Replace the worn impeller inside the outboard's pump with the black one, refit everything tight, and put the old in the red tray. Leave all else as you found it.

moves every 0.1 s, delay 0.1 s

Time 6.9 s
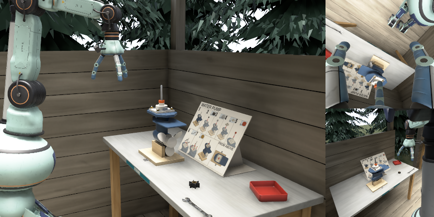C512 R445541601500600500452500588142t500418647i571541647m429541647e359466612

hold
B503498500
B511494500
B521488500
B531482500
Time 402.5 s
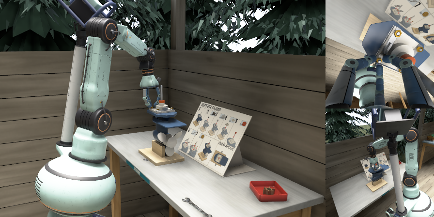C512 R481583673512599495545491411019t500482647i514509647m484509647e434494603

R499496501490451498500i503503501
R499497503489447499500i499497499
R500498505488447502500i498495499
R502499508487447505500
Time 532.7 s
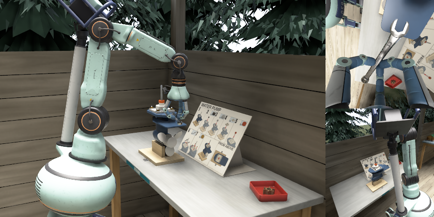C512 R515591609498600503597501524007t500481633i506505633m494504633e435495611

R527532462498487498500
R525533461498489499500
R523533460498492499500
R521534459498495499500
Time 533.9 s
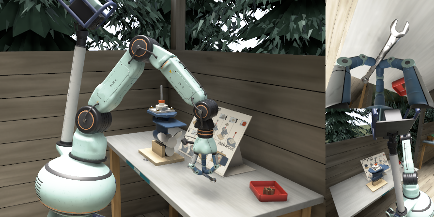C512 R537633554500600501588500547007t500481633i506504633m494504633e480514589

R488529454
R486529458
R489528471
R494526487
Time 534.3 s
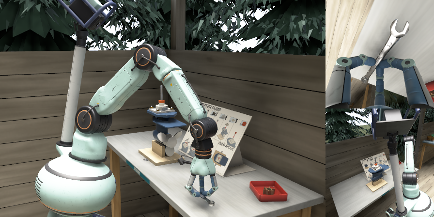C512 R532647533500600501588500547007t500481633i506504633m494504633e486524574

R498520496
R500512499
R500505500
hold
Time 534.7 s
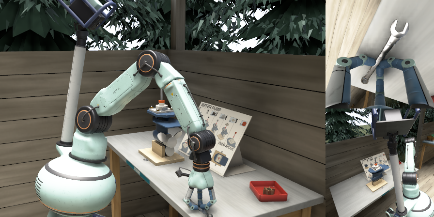C512 R531654531500600500588500547007t500481632i506505633m494505633e488527572

hold
hold
Rt500501500i501499498m500499498
Rt500495501i510504499m490504499
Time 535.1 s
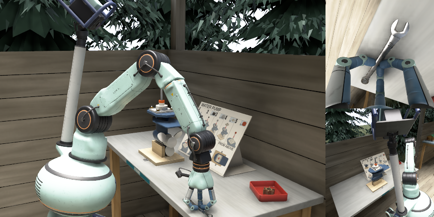C512 R531654531500600500588500547007t500482632i506505633m494505633e488527572

Rt500491501i517508500m483508500
Rt500491501i517508500m483508500
Ri511506500m489506500
Ri504502500m496503500
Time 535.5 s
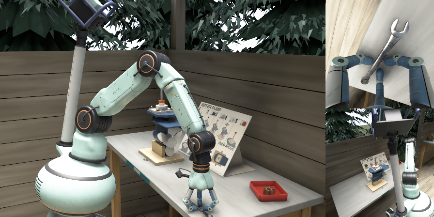C512 R531654531500600500588500547032t500474633i520511632m481511633e488527572

Rm499501500
hold
Rt500501500
hold
R500498500
R500497500
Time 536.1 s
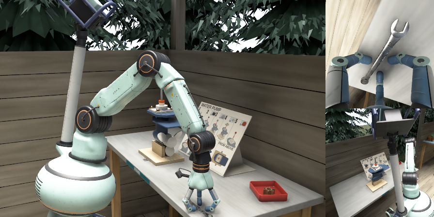C512 R531654531500600500588500547039t500473633i524514632m476514632e488527572

hold
R500499500
hold
hold
R500494500t500495501i505503502m495503502
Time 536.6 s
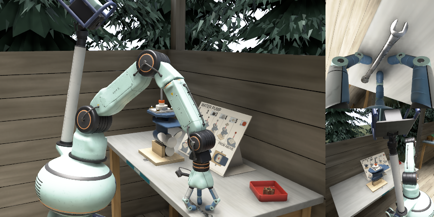C512 R531654531500600500588500547039t500473633i524514632m476514632e488527572

R500488500t500491505i509505507m491505507
R499486500t500491506
R499484500
R496479501t500497502
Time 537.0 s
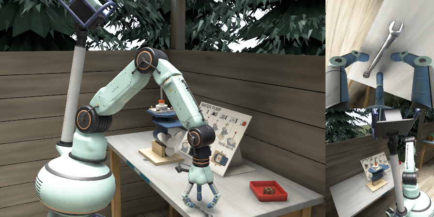C512 R531649531500600500588500547057t500464638i532518639m469518639e486524573

R491473504t500496502
R484466508t500499500
R479461511t500501499
R479462513t500501499
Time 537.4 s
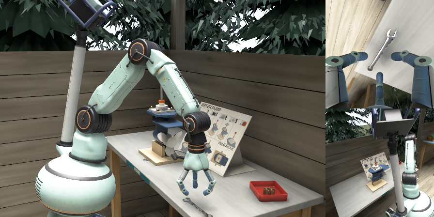C512 R526635533501600500588500547060t500462640i532519639m468519639e479516578

R481466513
R487476510
R492484507
R496492503
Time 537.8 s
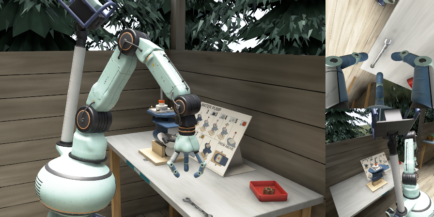C512 R519622538501600499588500547059t500462639i532519639m468519639e469507586

hold
R500500500
hold
hold
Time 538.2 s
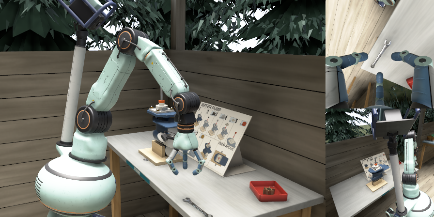C512 R518621539500600500588500547059t500462639i532519639m468519639e467506587

hold
hold
hold
hold
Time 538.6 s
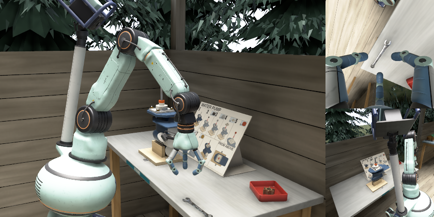C512 R518621539500600500588500547059t500462639i532519639m468519639e467506587

hold
hold
hold
hold
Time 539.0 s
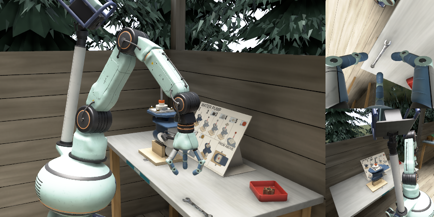C512 R518621539500600500588500547059t500462639i532519639m468519639e467506587

done
